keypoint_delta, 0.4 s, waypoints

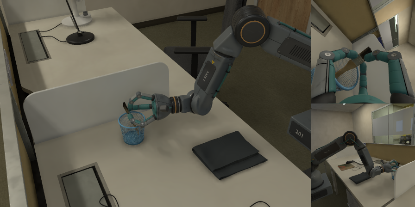R -121 629 872, -99 -3 -16, -13 -50 86, 22, tips 0 -23 133, 11 6 128, -19 11 133. Camera 758, -2 57 82, 100 4 0

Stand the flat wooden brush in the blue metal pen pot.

R499498500500502504500507496t500500499i500501500m501499499
